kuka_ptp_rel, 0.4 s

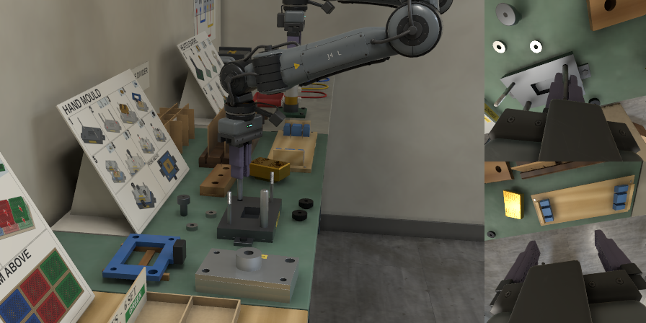R joints -30 7 -12 133 1 -103 12, 250 -200 283, 0 0 -100, 0 -100 0, 94. L joints -12 6 -10 89 -14 -76 -6, 335 196 91, 0 0 -100, -51 -86 0, 11. Torso joints 727. Base. Camera 148 1473 536, 13 -94 -31, -99 -14 1

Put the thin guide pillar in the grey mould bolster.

L: PTP_REL {A1 0.38, A2 0.25, A3 -0.48, A4 -1.56, A5 0.37, A6 1.28, A7 0.07}
L: GRIP(0.1)
